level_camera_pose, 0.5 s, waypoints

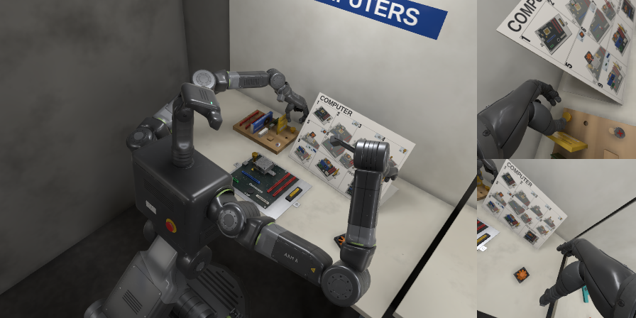R 368 777 707, 0 100 0, 69 0 72, 96, tips 15 -12 123, 21 106 124, 4 106 125, -13 107 122, -28 104 102. L 256 1005 1301, 0 100 -1, -100 0 0, 34, tips 15 -22 125, 23 -71 125, 6 -71 125, -10 -40 66, -22 -39 59. Base. Camera 1110, 0 69 72, 100 -1 0
R592694427500600500569500572096t500500500i500500500m500500500r500500500l500500500 L564751575500600499400500500034t500500500i500500500m500500500r500500500l500500500 B500500500

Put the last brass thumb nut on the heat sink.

L563765578500600500400500494034t501500500
